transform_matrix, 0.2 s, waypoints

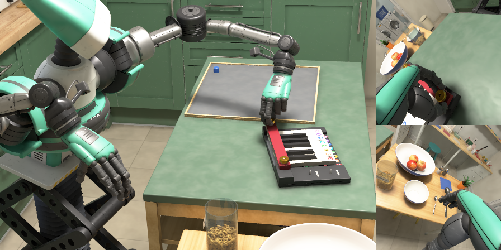R 403 -332 218, 0 0 -100, 100 1 0, 96, tips 15 -12 123, 21 106 124, 4 106 125, -13 107 122, -28 104 102. L 516 363 66, 0 2 -100, 1 100 2, 25, tips 14 -26 124, 25 -66 125, 7 -67 125, -10 -43 56, -22 -41 51. Base. Camera 1086 -1215 915, -42 78 -46, 89 45 -4
right matrix: -0.008 1.000 0.005 0.403 1.000 0.008 0.005 -0.332 0.004 0.005 -1.000 0.218; gripper: 0.096; thumb: 0.015 -0.012 0.123; index: 0.021 0.106 0.124; middle: 0.004 0.106 0.125; ring: -0.013 0.107 0.122; little: -0.028 0.104 0.102
left matrix: -1.000 0.006 0.002 0.516 0.006 1.000 0.016 0.363 -0.002 0.016 -1.000 0.066; gripper: 0.025; thumb: 0.014 -0.026 0.124; index: 0.025 -0.066 0.125; middle: 0.007 -0.067 0.125; ring: -0.010 -0.043 0.056; little: -0.022 -0.041 0.051
base: 0.000 0.000 0.000

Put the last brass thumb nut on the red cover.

right matrix: -0.008 1.000 0.006 0.403 1.000 0.008 0.004 -0.332 0.004 0.006 -1.000 0.218
left matrix: -0.882 -0.472 0.006 0.516 -0.472 0.882 0.003 0.362 -0.007 0.000 -1.000 0.069; gripper: 0.029; thumb: 0.015 -0.024 0.124; index: 0.025 -0.068 0.125; middle: 0.007 -0.069 0.124; ring: -0.011 -0.042 0.056; little: -0.021 -0.041 0.052
